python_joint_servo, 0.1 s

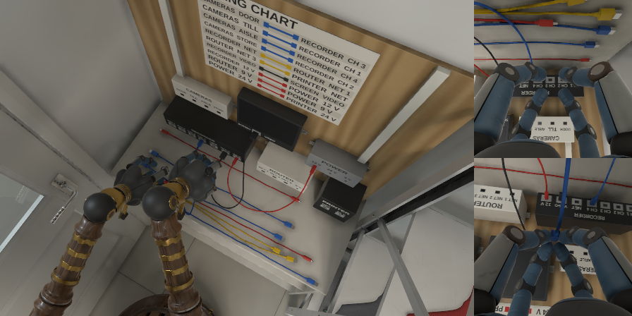R joints -31 18 -9 107 -24 -91 -19, 701 86 247, 69 -2 -73, 47 78 42, 10, tips 0 -17 178, 20 6 179, 1 13 176, -11 -1 176. L joints -17 -12 18 125 3 -69 -44, 629 262 135, 70 -1 -72, -50 71 -49, 33, tips 0 27 179, 27 0 178, 0 -26 179, -26 0 178. Torso joints 530. Base. Camera 409 -166 1264, 33 17 -93, 48 -88 0
right.servo_j([-0.533, 0.323, -0.158, 1.875, -0.427, -1.583, -0.331])
right.gripper.move(0.010)
right.move_thumb(0.000, -0.017, 0.178)
right.move_index(0.020, 0.006, 0.179)
right.move_middle(0.001, 0.013, 0.176)
right.move_ring(-0.011, -0.001, 0.176)
left.servo_j([-0.299, -0.202, 0.311, 2.174, 0.057, -1.207, -0.776])
left.gripper.move(0.033)
left.move_thumb(0.000, 0.027, 0.179)
left.move_index(0.027, 0.000, 0.178)
left.move_middle(0.000, -0.026, 0.179)
left.move_ring(-0.026, 0.000, 0.178)
torso.move(0.530)
base.move(0.000, 0.000, 0.000)

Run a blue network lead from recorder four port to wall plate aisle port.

right.servo_j([-0.582, 0.385, -0.182, 1.792, -0.448, -1.594, -0.264])
right.gripper.move(0.000)
right.move_thumb(0.000, -0.013, 0.176)
right.move_index(0.012, 0.002, 0.175)
right.move_middle(0.000, 0.012, 0.176)
right.move_ring(-0.011, 0.000, 0.176)
left.servo_j([-0.288, -0.206, 0.328, 2.186, 0.081, -1.220, -0.801])
left.move_thumb(0.000, 0.026, 0.178)
left.move_index(0.026, -0.001, 0.178)
left.move_ring(-0.026, 0.001, 0.178)
